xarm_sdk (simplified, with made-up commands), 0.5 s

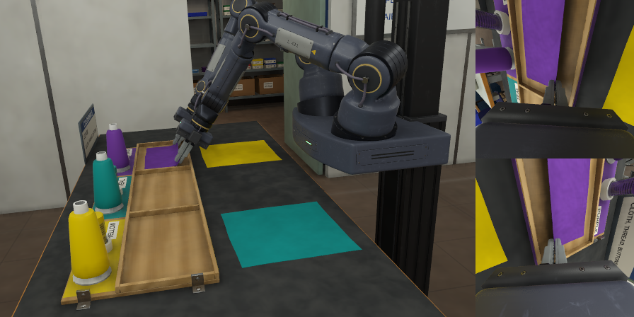R 525 -414 27, 57 1 -82, 82 1 57, 2. L 527 -205 30, 58 -1 -82, -82 1 -58, 2. Base. Camera 559 1155 470, -15 -94 -32, -98 18 -5
right.set_servo_cartesian([524.7, -414.3, 27.4, 145.2, 0.0, 90.6])
right.set_gripper_position(16)
left.set_servo_cartesian([526.7, -204.6, 30.2, -144.8, 0.1, -90.6])
left.set_gripper_position(16)
base.move(0.0, 0.0, 0.0)

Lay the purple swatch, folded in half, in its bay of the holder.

right.set_servo_cartesian([525.2, -415.9, 27.0, 145.0, 0.3, 90.5])
right.set_gripper_position(125)
left.set_servo_cartesian([527.2, -203.2, 29.1, -144.9, 0.1, -90.6])
left.set_gripper_position(103)
base.move(-0.1, 0.1, 0.0)
